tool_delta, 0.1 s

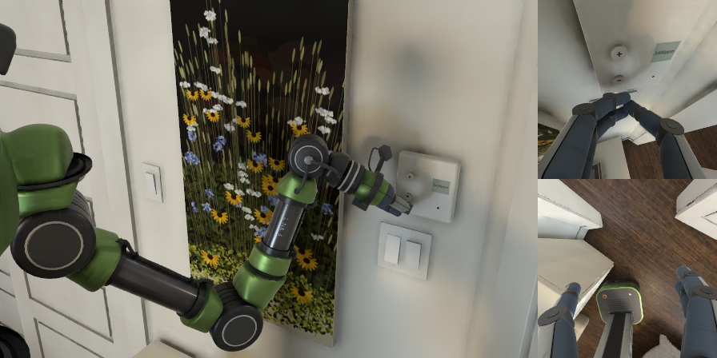R 247 997 384, 7 99 9, 15 8 -99, 126, tips 0 -75 146, 12 74 147, -12 74 147. L 258 456 947, 66 58 48, 59 0 -81, 0, tips 0 3 144, 12 -5 146, -12 -5 146. Camera 1941, 0 38 92, 100 1 0

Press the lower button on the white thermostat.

R500500500 L511493515500501500500t500500500i500500500m500500500
